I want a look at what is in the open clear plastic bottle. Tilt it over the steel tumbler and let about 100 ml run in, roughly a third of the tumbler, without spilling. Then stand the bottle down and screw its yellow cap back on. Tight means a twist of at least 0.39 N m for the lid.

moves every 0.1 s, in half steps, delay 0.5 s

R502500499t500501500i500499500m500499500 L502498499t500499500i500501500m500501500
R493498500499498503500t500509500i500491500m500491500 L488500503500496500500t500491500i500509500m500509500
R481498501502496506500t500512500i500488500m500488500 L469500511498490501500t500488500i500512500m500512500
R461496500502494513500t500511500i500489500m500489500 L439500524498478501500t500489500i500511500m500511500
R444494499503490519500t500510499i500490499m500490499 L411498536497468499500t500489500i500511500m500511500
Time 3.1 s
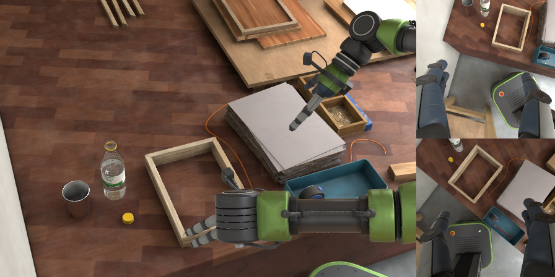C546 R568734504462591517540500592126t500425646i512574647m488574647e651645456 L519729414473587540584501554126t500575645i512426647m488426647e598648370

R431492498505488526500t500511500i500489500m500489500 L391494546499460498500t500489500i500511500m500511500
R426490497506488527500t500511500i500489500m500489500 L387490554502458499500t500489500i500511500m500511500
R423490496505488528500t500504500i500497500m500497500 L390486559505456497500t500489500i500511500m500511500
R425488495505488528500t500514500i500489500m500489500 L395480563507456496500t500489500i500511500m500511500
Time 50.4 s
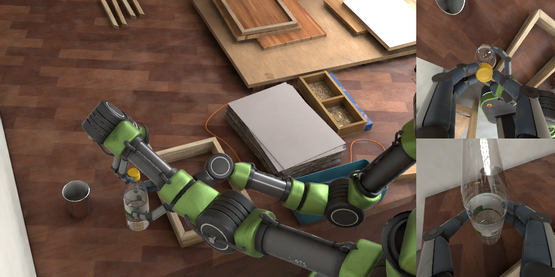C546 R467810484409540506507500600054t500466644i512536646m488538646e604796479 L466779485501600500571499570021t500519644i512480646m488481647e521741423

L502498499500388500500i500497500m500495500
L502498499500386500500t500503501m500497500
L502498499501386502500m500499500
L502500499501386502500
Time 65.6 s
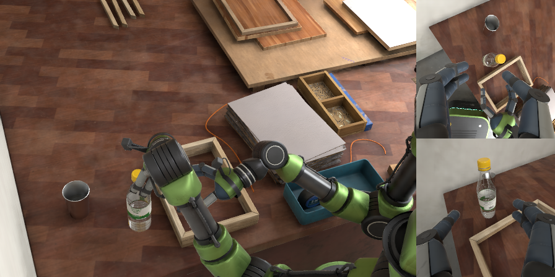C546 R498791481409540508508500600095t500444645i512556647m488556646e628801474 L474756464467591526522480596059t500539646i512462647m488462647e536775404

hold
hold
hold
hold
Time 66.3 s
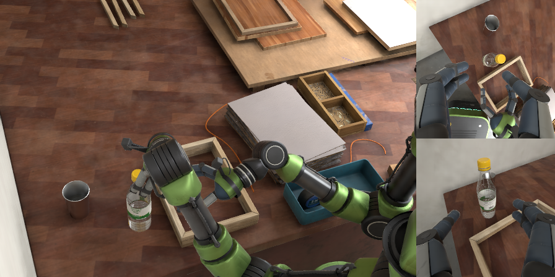C546 R498791481409540508508500600095t500444645i512556647m488556646e628801474 L474756464467591526522480596059t500539646i512462647m488462647e536775404

done
